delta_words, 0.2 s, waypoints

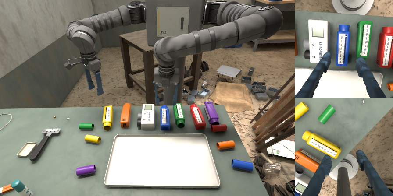R -284 449 691, -7 100 1, -75 -6 66, 60. L 58 472 598, 0 100 9, 99 1 -14, 60. Camera 609, -3 60 80, 100 6 0

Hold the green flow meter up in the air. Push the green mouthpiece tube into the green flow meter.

R left 21 down 18 near 61 tipnear 3 cw 28 tipleft 5 L right 49 down 17 away 31 tipaway 5 ccw 5 tipright 1 close 6
